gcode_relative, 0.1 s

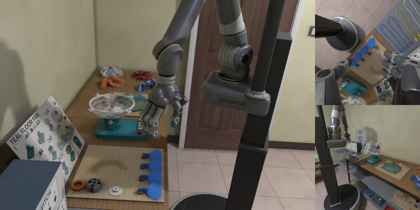R 238 402 308, 0 0 -100, 48 88 0, 85, tips 0 -55 176, 30 53 178, 0 53 179, -30 53 178. Base. Camera -50 1240 805, 32 -85 -42, -93 -37 6

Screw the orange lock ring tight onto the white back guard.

G91 G1 X13.4 Y5.6 Z-10.7 A0.0 B0.0 C2.1 S85.5
